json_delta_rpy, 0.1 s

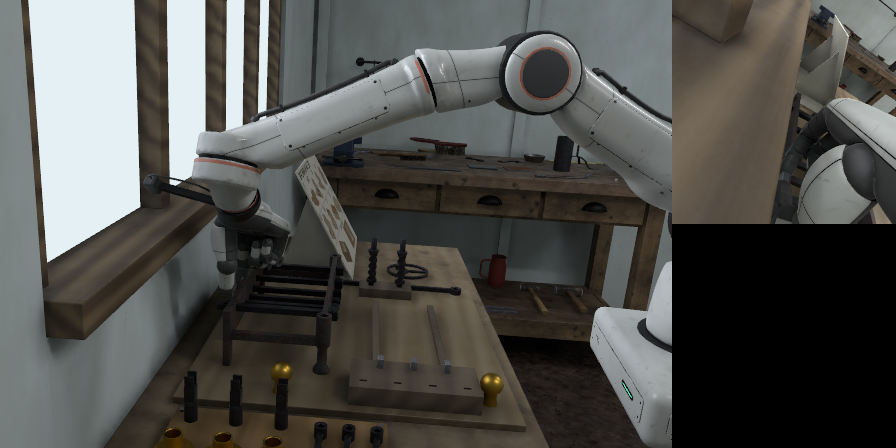R 782 -23 106, 8 -8 -99, -1 -100 8, 0, tips 25 51 154, 26 80 156, 9 65 89, -14 61 79, -31 59 72. Base. Camera 476 891 481, 15 -96 -26, -98 -16 5

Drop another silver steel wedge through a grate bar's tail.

{"arm": {"position": {"x": 1.6, "y": 0.3, "z": -1.6}}}
